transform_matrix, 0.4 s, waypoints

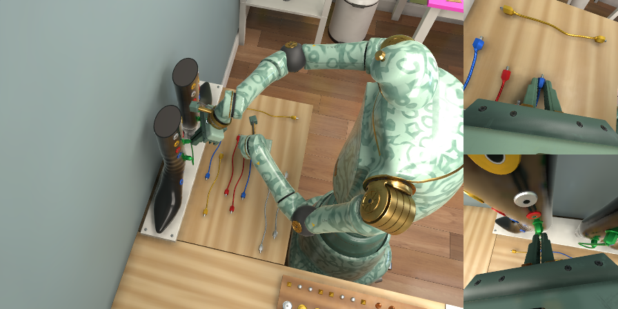R 605 40 220, 53 20 -82, 35 -94 0, 4. L 427 -116 16, 2 -57 -82, -100 -4 0, 14. Base. Camera 348 730 1459, 9 -47 -88, -97 -22 2
right matrix: 0.772 0.347 0.533 0.605 0.285 -0.938 0.197 0.040 0.568 0.000 -0.823 0.220; gripper: 0.004
left matrix: 0.032 -0.999 0.020 0.427 -0.821 -0.038 -0.569 -0.116 0.569 0.002 -0.822 0.016; gripper: 0.014
base: 0.000 0.000 0.000

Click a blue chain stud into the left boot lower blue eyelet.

right matrix: 0.768 0.346 0.539 0.609 0.282 -0.938 0.199 0.041 0.575 -0.001 -0.818 0.219; gripper: 0.044
left matrix: 0.033 -0.999 0.019 0.428 -0.821 -0.038 -0.569 -0.116 0.570 0.003 -0.822 0.015; gripper: 0.000
